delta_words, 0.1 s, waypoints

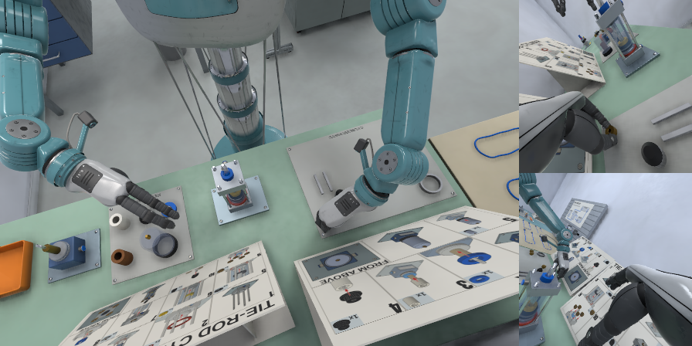R -236 465 169, 46 88 -11, 71 -44 -55, 96, tips 15 -12 123, 21 106 124, 4 106 125. L 100 650 183, 0 100 1, 86 -1 52, 4, tips 15 -35 124, 15 -63 125, 6 -44 68. Base. Camera 669, -9 90 43, 99 10 0

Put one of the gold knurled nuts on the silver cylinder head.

R right 0t500500500i500500500m500500500 L right 0 cw 1 close 4t501487495i502514496m500500497 B500500500
